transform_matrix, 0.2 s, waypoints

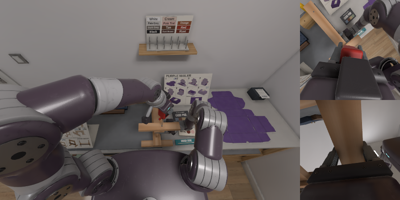R 358 -56 156, -1 100 0, -100 -1 6, 70. L 310 -84 471, 27 -37 -89, -75 -66 4, 46. Base. Head -1 53. Camera 15 -2 928, 60 -1 -80, -2 -100 0
right matrix: -0.056 -0.998 -0.015 0.358 -0.002 -0.015 1.000 -0.056 -0.998 0.056 -0.001 0.156; gripper: 0.070
left matrix: 0.607 -0.746 0.274 0.310 -0.651 -0.664 -0.368 -0.084 0.456 0.045 -0.889 0.471; gripper: 0.046
base: 0.000 0.000 0.000
head: -0.022 0.925

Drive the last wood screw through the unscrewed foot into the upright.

right matrix: -0.054 -0.998 -0.015 0.358 -0.006 -0.015 1.000 -0.057 -0.999 0.054 -0.005 0.157; gripper: 0.060
left matrix: 0.609 -0.748 0.263 0.309 -0.658 -0.662 -0.358 -0.084 0.442 0.045 -0.896 0.462; gripper: 0.036
